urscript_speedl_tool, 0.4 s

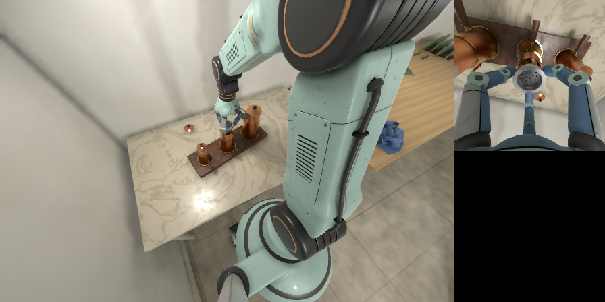R 1 509 439, 0 100 -1, -96 0 -27, 52, tips 0 -33 146, 29 17 146, -30 17 146. Base. Camera 701, 0 86 51, 100 0 0

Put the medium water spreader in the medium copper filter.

speedl(in_tool([0.001, 0.000, 0.046, 0.00, 0.00, 0.00]), a=5)
rq_move(189)
set_thumb([0.000, 0.000, 0.000])
set_index([0.000, 0.003, 0.003])
set_middle([0.000, 0.000, 0.000])
set_base([0.000, 0.000, 0.000])
